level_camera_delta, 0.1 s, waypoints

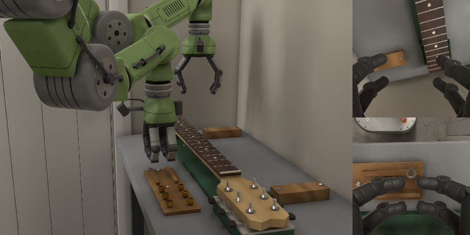R -39 325 898, 0 100 0, -25 0 97, 13, tips 18 -14 130, 18 15 130, -18 14 130, -18 -14 130. L 62 207 1162, 0 100 0, -100 0 3, 66, tips 19 41 146, 18 -41 146, -18 -41 146, -18 41 146. Base. Camera 1222, 0 24 97, 100 0 0

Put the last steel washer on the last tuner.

R500523500500500500499t500499500i500500500m500500500r500500500 L500500500500500500501t500500500i500499500m500499500r500501500 B501501500
